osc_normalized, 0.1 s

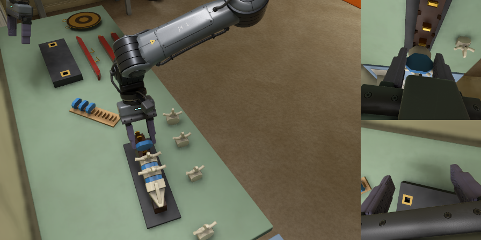R 302 -362 210, 41 0 -91, -16 -98 -7, 94. L 436 309 156, 25 30 -92, -78 62 -1, 46. Base. Camera 849 683 809, -59 -36 -72, -52 85 0

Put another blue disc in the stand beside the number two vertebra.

[0.000, 0.000, 0.000, 0.000, 0.000, 0.000, -1.00, 0.004, 0.007, -0.019, 0.000, 0.000, 0.000, 0.32, 0.000, 0.000, 0.000]
